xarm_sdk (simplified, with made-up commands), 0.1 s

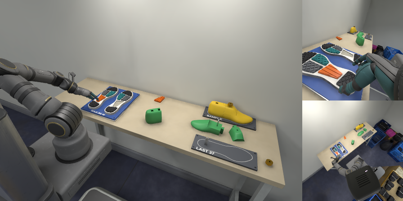R 390 188 73, 53 0 -85, 0 -100 0, 46, tips 13 -1 104, 13 79 105, 6 36 62. Base. Camera -259 -496 662, 75 34 -57, 42 -91 1
arm.set_servo_cartesian([390.1, 187.6, 72.5, -179.9, -31.7, -0.1])
arm.set_gripper_position(490)
arm.move_thumb(12.6, -1.2, 104.2)
arm.move_index(12.8, 79.3, 105.0)
arm.move_middle(5.5, 36.3, 62.2)
base.move(0.0, 0.0, 0.0)

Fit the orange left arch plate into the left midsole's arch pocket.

arm.set_servo_cartesian([393.9, 182.2, 72.3, -180.0, -31.7, -0.3])
arm.set_gripper_position(481)
arm.move_thumb(12.6, 0.2, 104.2)
arm.move_index(12.7, 77.7, 105.0)
arm.move_middle(5.5, 36.3, 61.8)
base.move(0.0, 0.1, 0.0)
